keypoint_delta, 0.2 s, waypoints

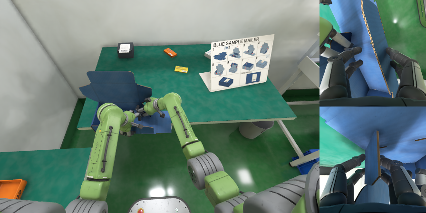R -114 685 500, -67 66 33, -42 2 -91, 2, tips 18 -22 146, 18 -4 136, -18 -1 137, -18 -16 144. L -137 673 391, 16 91 38, -37 42 -83, 54, tips 18 37 147, 18 -33 146, -18 -33 147, -18 53 146. Base. Camera 724, 0 80 60, 100 0 0

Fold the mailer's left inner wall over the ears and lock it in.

R496507494498502491502501499t500519493i500503502m500500501r500519492 L501501506513492520501501492t500491498i500497500m500497500r500459497 B500500500
